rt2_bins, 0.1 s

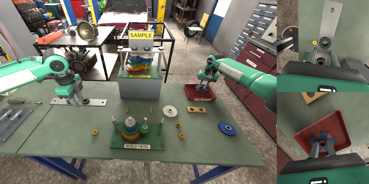R 737 -482 77, 0 0 -100, 36 93 0, 28. L 505 269 208, 0 0 -100, 100 -7 0, 39. Base. Camera 140 -3 603, 73 -2 -68, -3 -100 0

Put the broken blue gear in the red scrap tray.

0 128 128 126 128 128 128 255 128 128 128 128 128 128 186 128 128 128
